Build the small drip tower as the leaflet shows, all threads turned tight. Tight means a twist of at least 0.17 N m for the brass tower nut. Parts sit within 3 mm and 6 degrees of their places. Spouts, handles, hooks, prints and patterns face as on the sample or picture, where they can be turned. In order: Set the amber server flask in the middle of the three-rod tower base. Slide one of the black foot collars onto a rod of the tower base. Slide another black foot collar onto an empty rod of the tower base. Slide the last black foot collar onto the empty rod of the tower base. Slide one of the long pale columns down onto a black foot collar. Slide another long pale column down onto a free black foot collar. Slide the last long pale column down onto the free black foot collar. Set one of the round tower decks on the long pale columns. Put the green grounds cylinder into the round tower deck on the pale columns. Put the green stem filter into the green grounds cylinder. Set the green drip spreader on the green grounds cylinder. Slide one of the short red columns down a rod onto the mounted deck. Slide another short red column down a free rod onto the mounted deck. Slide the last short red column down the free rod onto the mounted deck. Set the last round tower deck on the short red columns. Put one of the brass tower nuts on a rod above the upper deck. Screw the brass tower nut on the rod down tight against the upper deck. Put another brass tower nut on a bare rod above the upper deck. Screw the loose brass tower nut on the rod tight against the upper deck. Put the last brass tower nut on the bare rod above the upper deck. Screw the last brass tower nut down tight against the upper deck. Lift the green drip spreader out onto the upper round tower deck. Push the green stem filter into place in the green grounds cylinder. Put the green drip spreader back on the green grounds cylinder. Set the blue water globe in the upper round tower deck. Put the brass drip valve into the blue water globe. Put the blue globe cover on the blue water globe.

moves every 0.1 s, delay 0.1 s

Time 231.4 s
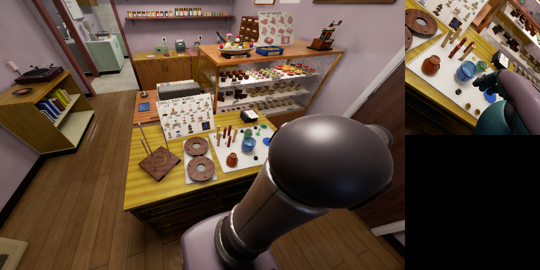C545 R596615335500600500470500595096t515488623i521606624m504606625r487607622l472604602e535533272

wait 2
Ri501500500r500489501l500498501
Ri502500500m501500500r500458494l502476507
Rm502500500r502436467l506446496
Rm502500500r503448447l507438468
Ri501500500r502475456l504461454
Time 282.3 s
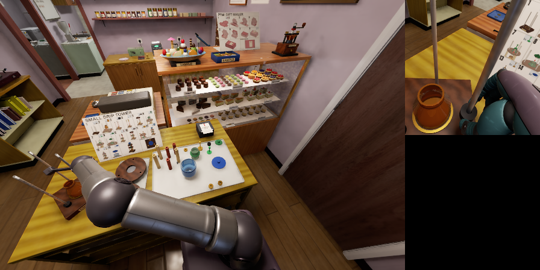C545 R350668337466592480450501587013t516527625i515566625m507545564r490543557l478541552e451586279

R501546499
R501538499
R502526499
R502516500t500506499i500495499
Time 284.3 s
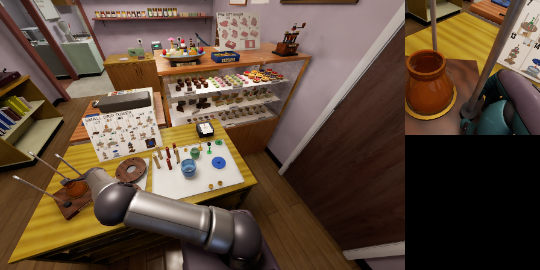C545 R350685337466592480450501587015t515526623i516569625m507544572r490540564l479539558e448595282

Rt499492501r500500501l500500501
R503497500t500495500
R506491502500501500500i499502500
R511483505500503500500t500501500i499500499
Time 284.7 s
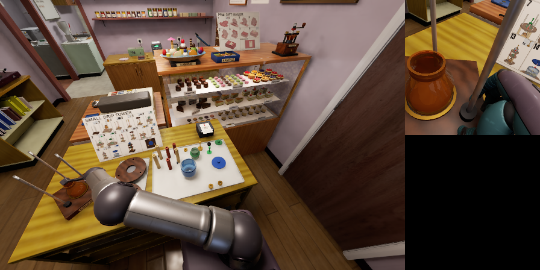C545 R350684337466592480450501587027t515517625i515575626m507544574r490540566l478539559e448595282

R518472508500505500500t500504500i500498499
R528466511500508500500t500505500i500497500
R538462515500511500500
R548463519500514500500
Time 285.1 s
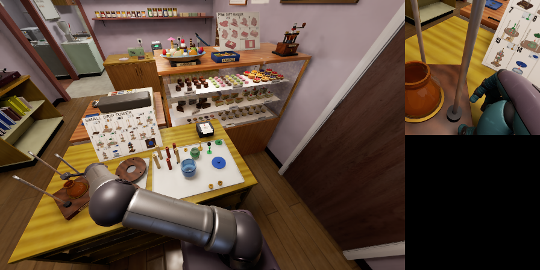C545 R356676340465592482456501590023t515520625i515573626m507544574r490540566l478539559e451587280

R554465521500515500500
R559469523500516500500
R561472523500516500500e517471482
R563476524500516499500
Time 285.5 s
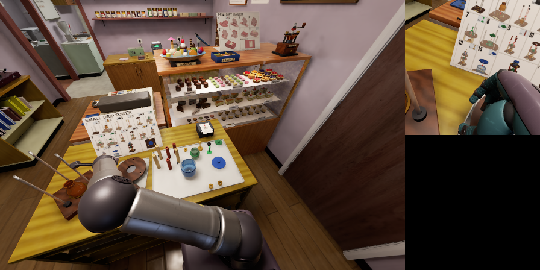C545 R374664348462592488472501596022t515521625i515572626m507544574r490540566l478539559e457574275

R564478524500515499500
R565481524500515499500
R565483524500515499500
R565485524500514499500
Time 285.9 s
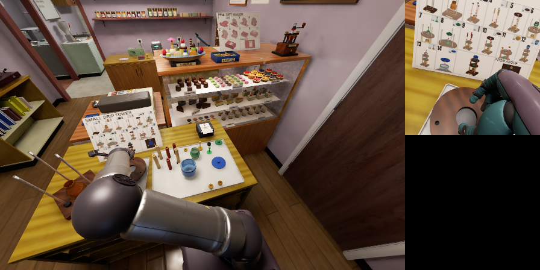C545 R395657356461592495490501599022t515521625i515572626m507544574r490540566l478539559e463565270

R565486524500514498500
R566488524500514498500
R566490524500514498500
R566491524500513499500
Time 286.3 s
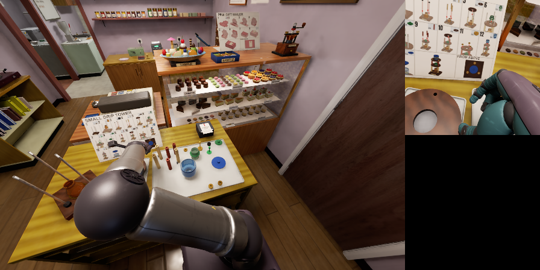C545 R417653365462592501506501600022t515521625i515572626m507544574r490540566l478539559e469558269

R566492524500513499500
R567493525500513499500
R567495524500513498500
R567496524500512498500
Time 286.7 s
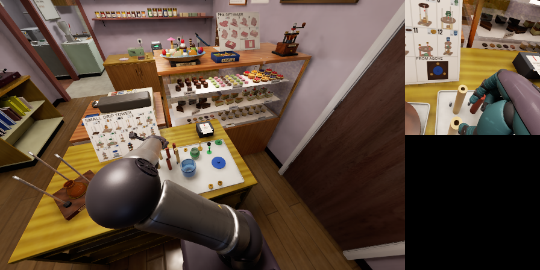C545 R439651373463593507522501598022t515521625i515572626m507544574r490540566l478539559e474554272

R566497524500512498500
R567498524500512499500
R567499524500512499500
R567499524500511499500
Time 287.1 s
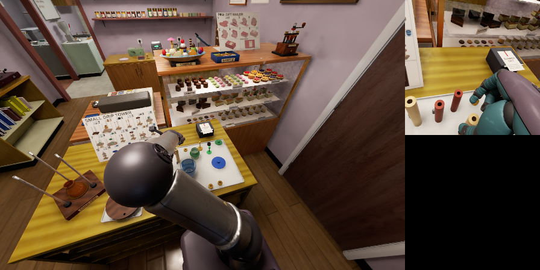C545 R464650383467593512537501593022t515521625i515572626m507544574r490540566l478539559e480550279

R567500524500511499500
R567501524500510499500
R567502523500510499500
R568502523500510500500
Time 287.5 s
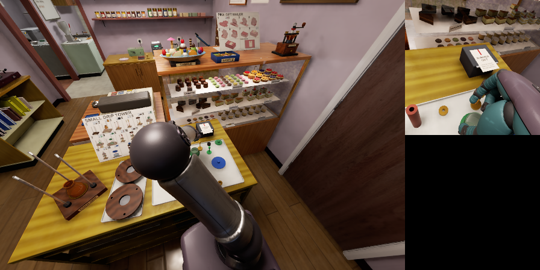C545 R483650390469594516547501588022t515521625i515572626m507544574r490540566l478539559e485548286

R568502523500510500500
R567502523500509500500
R567502523500509500500
R567503523501508500500
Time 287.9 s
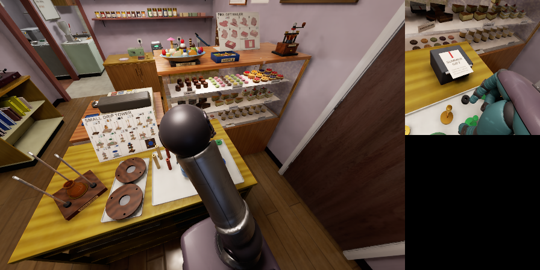C545 R509651399471594519557501582022t515521625i515572626m507544574r490540566l478539559e498546300

R568504523501508500500
R568504522501508500500
R568504522501507500500
R567503522501507501500
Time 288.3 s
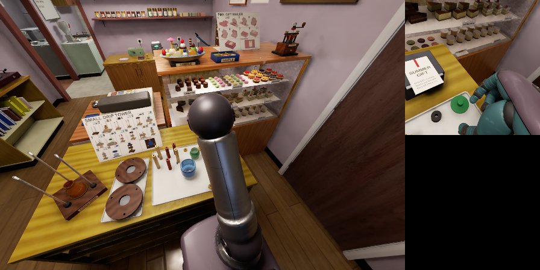C545 R528653406473594522564500577022t515521625i515572626m507544574r490540566l478539559e507546308

R567503522501507501500
R568503522501506501500
R568504522502506501500e542512523
R568503522502505502500
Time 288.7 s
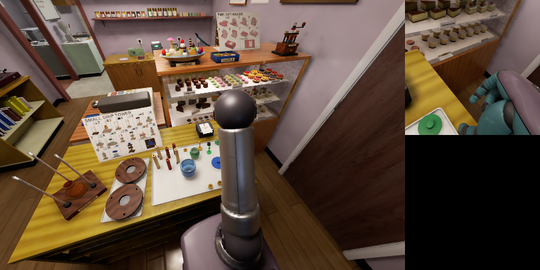C545 R551654414474593525569500572022t515521625i515572626m507544574r490540566l478539559e522548317

R567503521502505502500
R567503521503505502500
R567503521503505502500
R567503521503504502500
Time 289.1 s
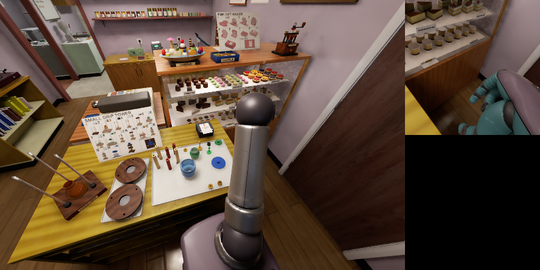C545 R573656422473592528573500568022t515521625i515572626m507544574r490540566l478539559e537553324

R567503521503503502500
R565504520504503503500
R563505519504503503500
R555505516504502503500
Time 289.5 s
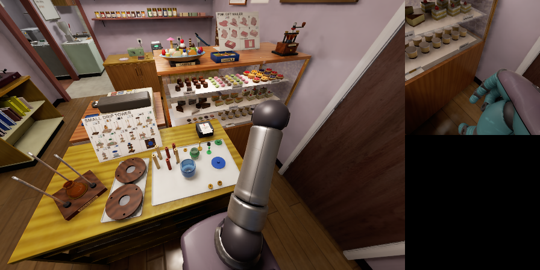C545 R596657430471590532576501565022t515521625i515572626m507544574r490540566l478539559e552561329

R544505513
R529503508503501501500
R515501504
hold
